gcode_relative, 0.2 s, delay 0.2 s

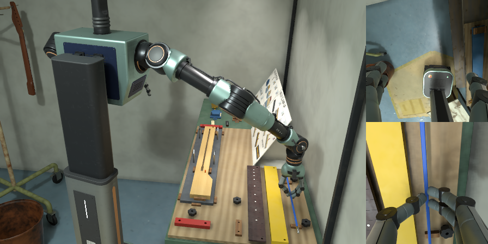R 185 -759 70, 1 -4 -100, 24 -97 5, 0, tips 0 -9 145, 12 8 146, -12 8 146. L 593 177 244, 0 1 -100, 0 -100 -1, 126, tips 0 75 145, 12 -74 147, -12 -74 147. Base. Camera -1052 -804 936, 83 35 -42, 39 -92 0

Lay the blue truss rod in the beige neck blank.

T1 G91 G1 X-0.5 Y2.0 Z1.9 A-0.2 B0.0 C0.0 S0.0
T2 G91 G1 X-0.6 Y2.3 Z0.1 A-0.2 B0.0 C0.0 S126.1
M100 (base) -15.9 48.5 -0.1
